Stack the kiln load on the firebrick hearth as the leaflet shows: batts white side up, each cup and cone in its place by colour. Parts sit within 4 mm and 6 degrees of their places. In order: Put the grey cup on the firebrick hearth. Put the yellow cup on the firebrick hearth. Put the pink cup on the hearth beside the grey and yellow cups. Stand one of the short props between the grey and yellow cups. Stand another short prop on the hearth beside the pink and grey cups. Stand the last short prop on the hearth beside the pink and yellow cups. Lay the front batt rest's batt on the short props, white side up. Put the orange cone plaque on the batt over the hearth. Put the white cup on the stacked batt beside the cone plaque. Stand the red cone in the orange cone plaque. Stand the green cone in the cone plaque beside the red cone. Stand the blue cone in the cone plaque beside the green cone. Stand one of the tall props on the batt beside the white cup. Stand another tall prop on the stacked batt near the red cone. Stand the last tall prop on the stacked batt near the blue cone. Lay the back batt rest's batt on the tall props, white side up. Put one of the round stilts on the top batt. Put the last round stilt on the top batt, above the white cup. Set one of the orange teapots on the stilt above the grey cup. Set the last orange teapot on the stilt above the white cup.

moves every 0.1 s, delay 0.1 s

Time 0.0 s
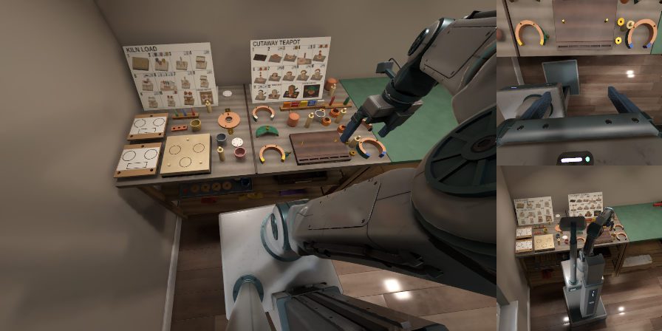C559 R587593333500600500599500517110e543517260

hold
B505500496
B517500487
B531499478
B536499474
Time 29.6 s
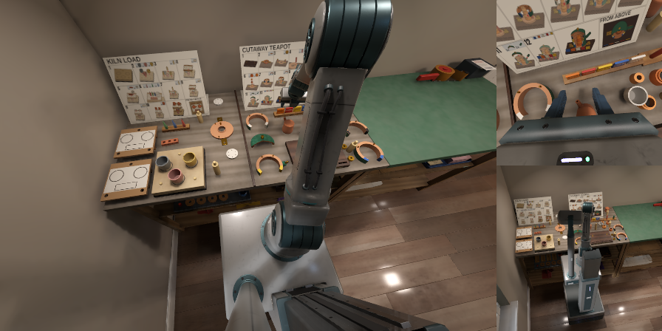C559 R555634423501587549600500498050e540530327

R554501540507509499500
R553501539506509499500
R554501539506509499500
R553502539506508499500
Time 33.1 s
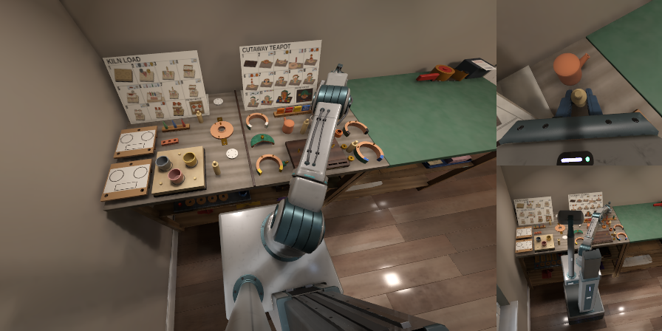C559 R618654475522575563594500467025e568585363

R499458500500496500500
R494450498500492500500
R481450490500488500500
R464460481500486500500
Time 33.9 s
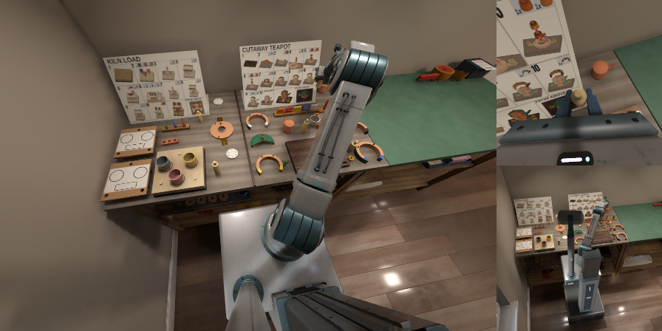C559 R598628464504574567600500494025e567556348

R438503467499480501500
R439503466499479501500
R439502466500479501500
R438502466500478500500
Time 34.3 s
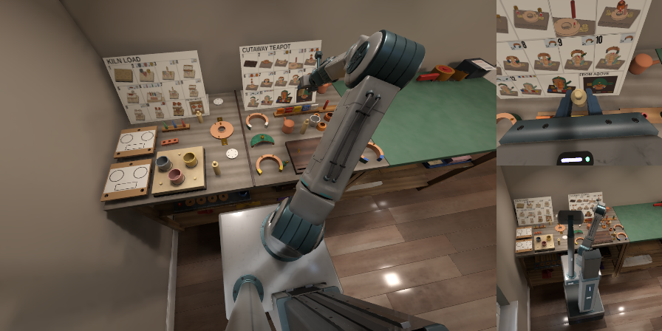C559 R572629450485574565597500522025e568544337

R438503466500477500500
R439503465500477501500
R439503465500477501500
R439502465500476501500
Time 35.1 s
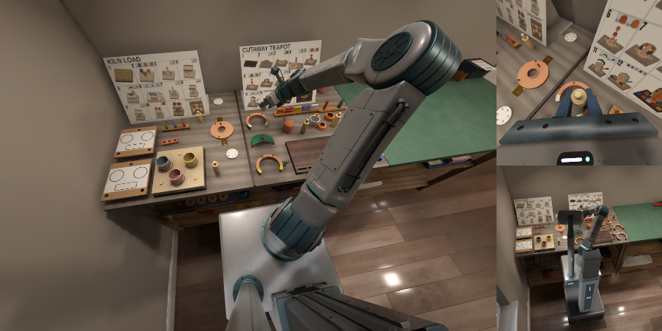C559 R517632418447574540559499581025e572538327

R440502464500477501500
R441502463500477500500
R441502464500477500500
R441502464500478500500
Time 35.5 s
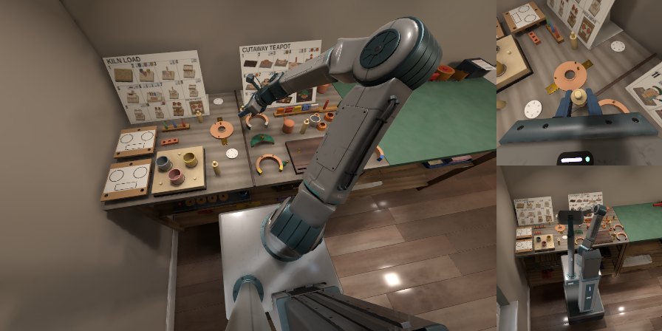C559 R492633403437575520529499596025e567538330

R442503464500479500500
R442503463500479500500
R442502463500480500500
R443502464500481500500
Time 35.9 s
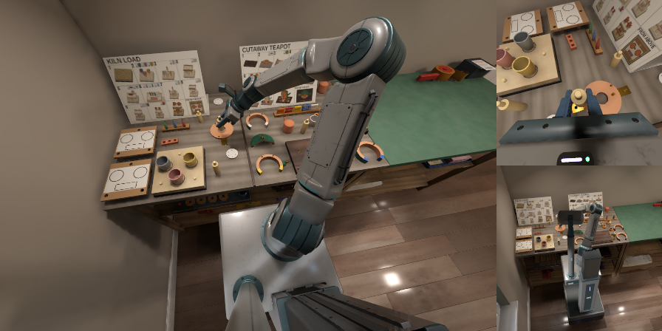C559 R470634389434575502501499600025e558540336

R443502464500482500500
R443503464500483500500
R443503464500485500500
R445504465500486500500e458507510
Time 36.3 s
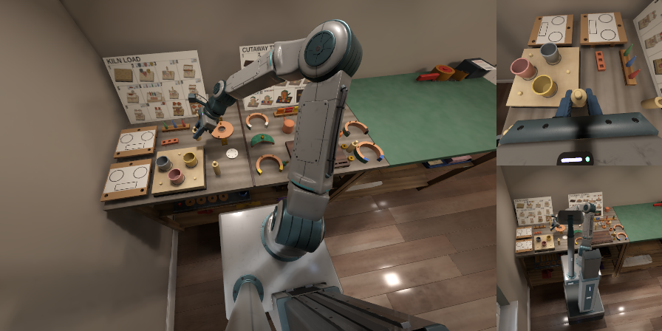C559 R443635372436575482472499596025e545543343

R453508471500489500500
R464512477500492500500
R480511487500495500500
R492508495500497500500
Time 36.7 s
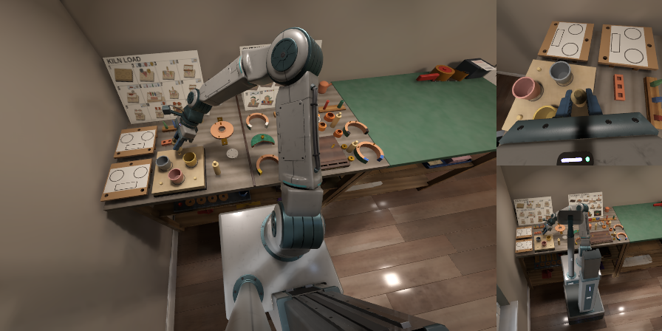C559 R425639361440575472458499591025e529547348

R499505499
R500503500
hold
hold
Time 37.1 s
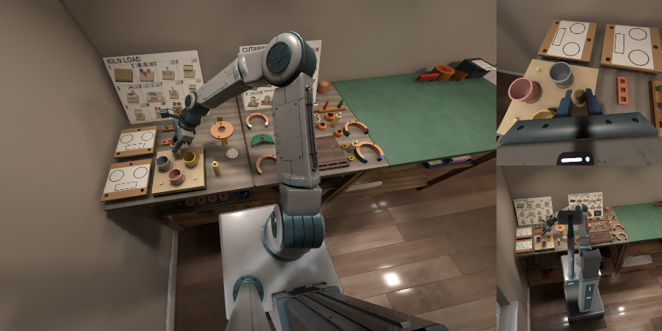C559 R424641360441575471456499590025e527549350

R501500500
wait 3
R501501500
R502503499
R503504499
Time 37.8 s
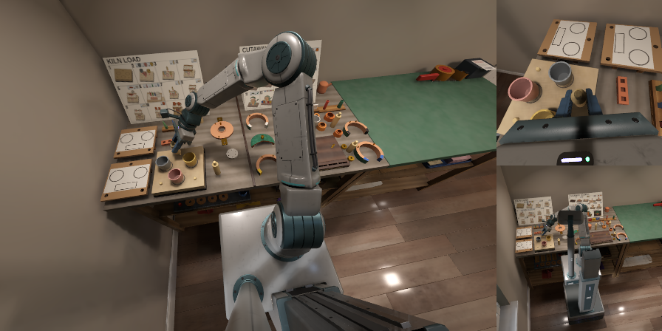C559 R424642360441575472456499590025e527549350

R502505499
R500505500
R500506500
R500506500
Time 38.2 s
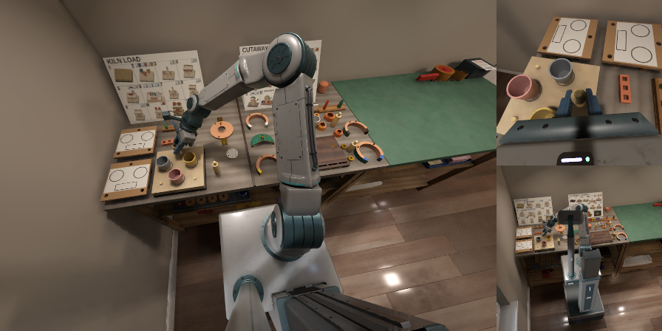C559 R425644360441575471456500590025e527550351

R500506500
R500504500
hold
R500500500
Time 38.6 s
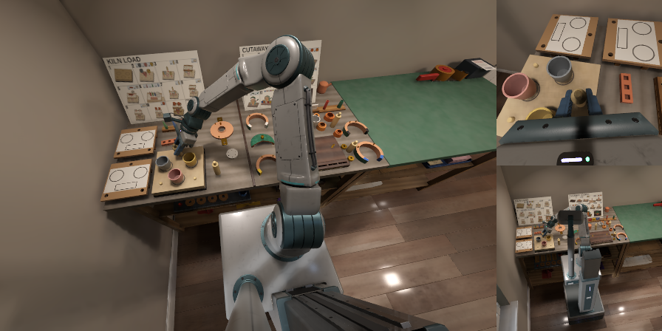C559 R425646360441575471456499590025e527552352

hold
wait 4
R500500500500500500510
hold
hold
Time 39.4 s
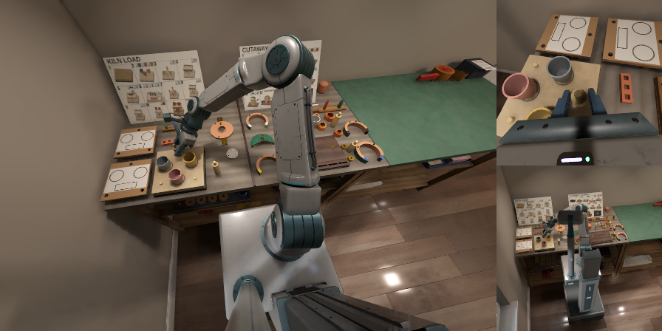C559 R425646360441575471456499590035e527552351

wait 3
R500491500
R500482500
R500474500
R500469500
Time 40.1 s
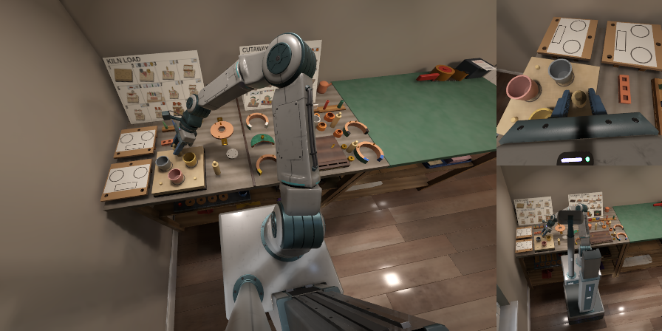C559 R425642360441575471456499590035e527550350

R501461500502504497500
R502456504503508493505
R504460518504512489500
R507471536504515486508
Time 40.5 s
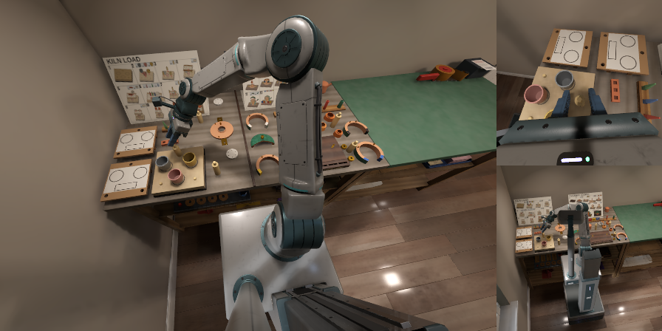C559 R425627361443579477462499592036e527539339

R510492550504517484500
R513510556504518483506
R514521558502519482500
R514522558501520482500
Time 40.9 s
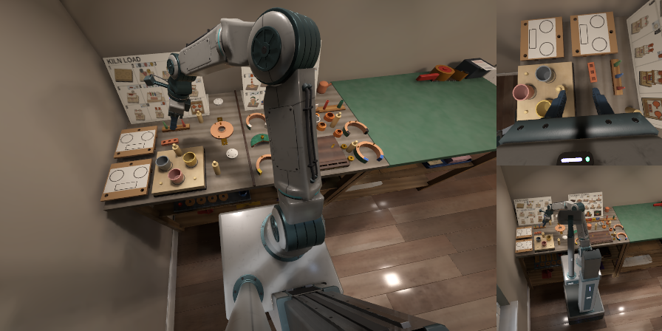C559 R429621379458591494485499599050e517535333

R515522557500519482500
R515522557500519482500
R514523555499517483500
R513523551498515485500
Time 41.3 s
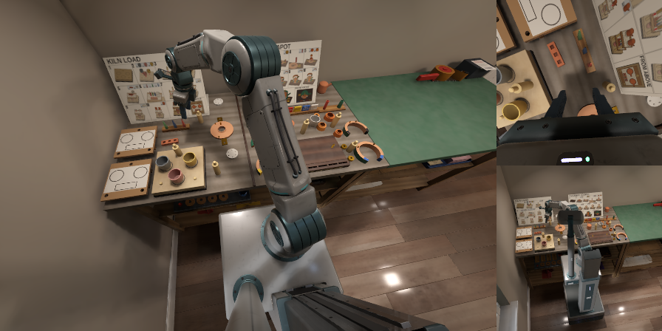C559 R435629404482598503513500599050e503547341

R511524541498512489500
R508523528498508493500
R505518514499504496500
R502511506500502498500
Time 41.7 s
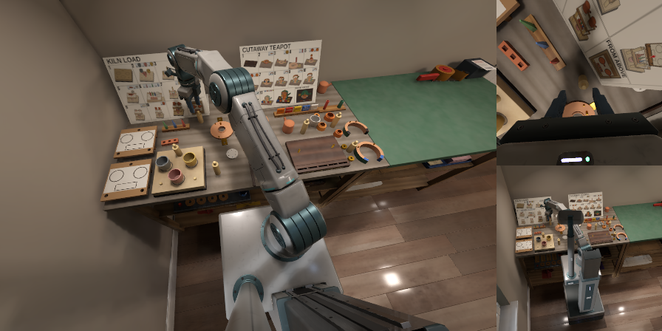C559 R440637421499600501531499595050e493568351

R501505502500501499500
hold
hold
hold
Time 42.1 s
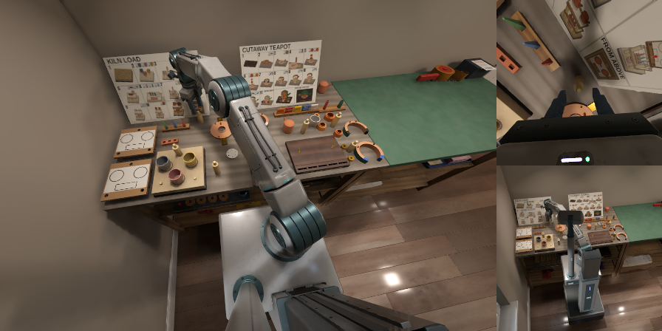C559 R440640423501600500533499594050e492572353

hold
R500514500
R500526500
R501532500
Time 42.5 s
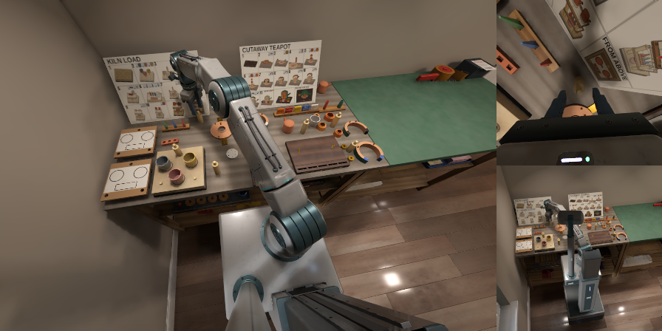C559 R440642423501600501533499594050e491572353

R501528500
R501521500
R500513500
hold
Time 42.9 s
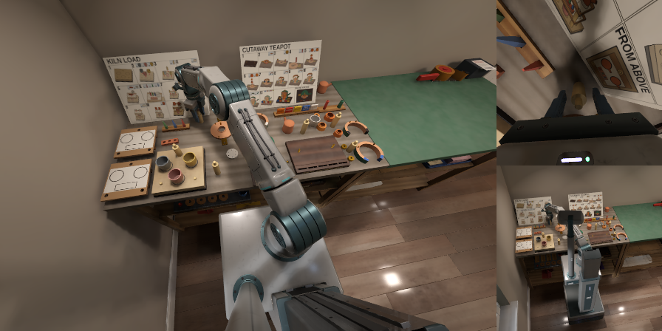C559 R440655423501600500533499595050e491576354

hold
R500500500500500500466
R500500500
hold
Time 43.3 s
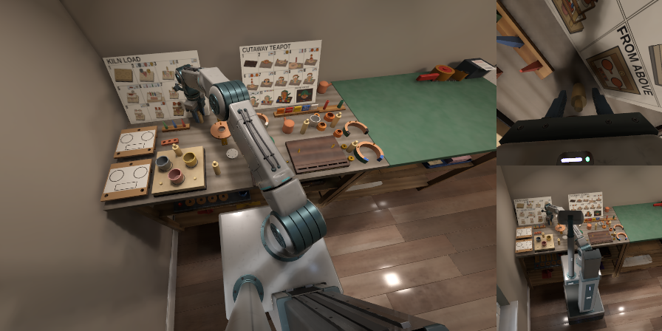C559 R440655423501600500533499595033e491577355

hold
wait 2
R500488500
R499476497
R496466486
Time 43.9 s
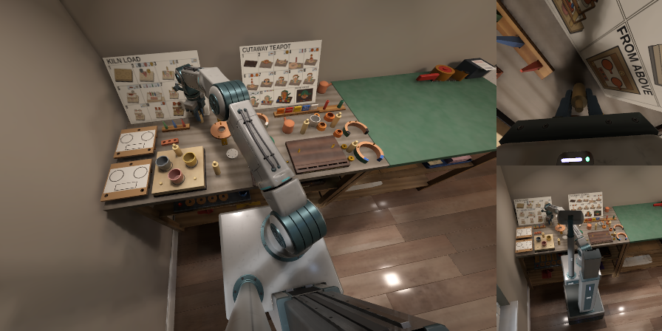C559 R440655423501600500533499595025e491576354

R493465472
R489466459
R487470450
R487474446
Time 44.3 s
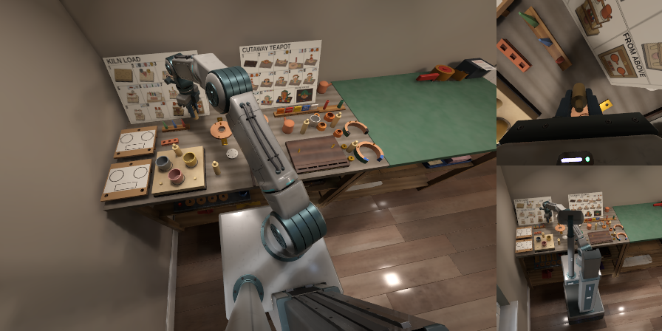C559 R437640412501600501533499594025e492562347

R486477444
R486479444
R486480443
R486480443
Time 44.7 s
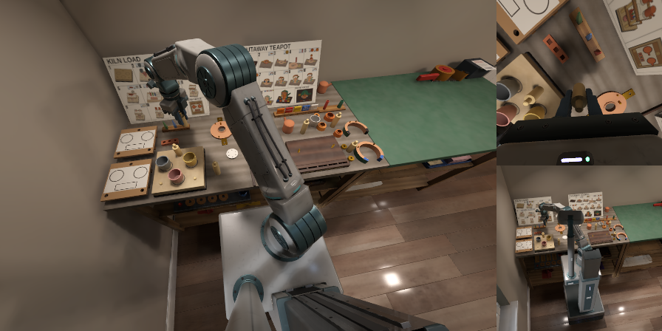C559 R432630389501600501533499594025e493546333

R486480443
R486481443
R486482443
R486486442
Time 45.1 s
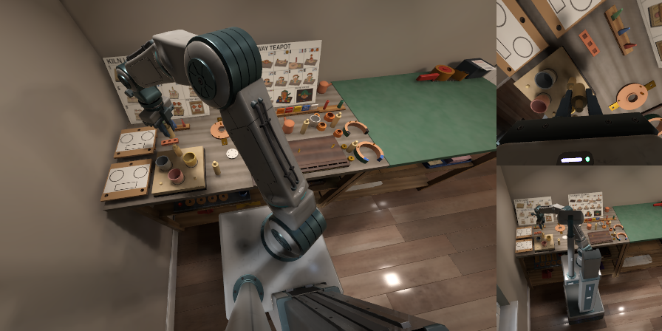C559 R426622365501600501533499594025e495536319

R486492442
R486503443
R487516446
R490532456
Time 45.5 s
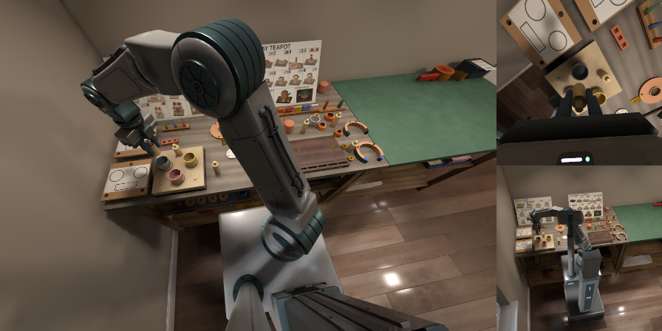C559 R420619340501600501533499594025e495530309

R493544468
R496544482
R499537491
R500523497
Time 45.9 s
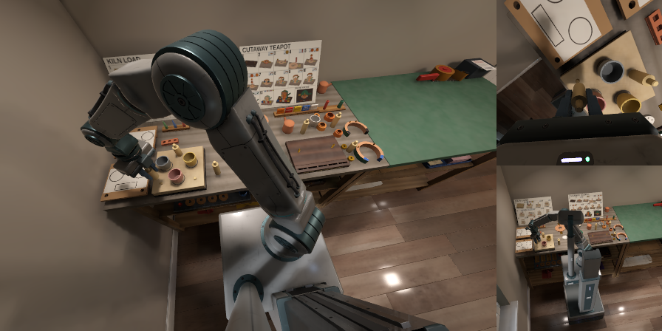C559 R416635326501600501533499595025e489533306

R501512499
R500505500
hold
R500501501
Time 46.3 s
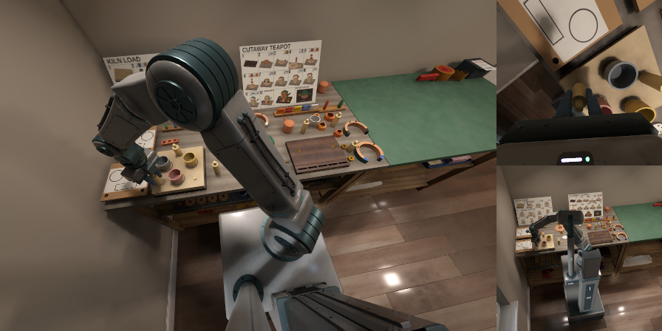C559 R416642325501600501533499595025e486535308

hold
hold
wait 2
R501502500
R501504500
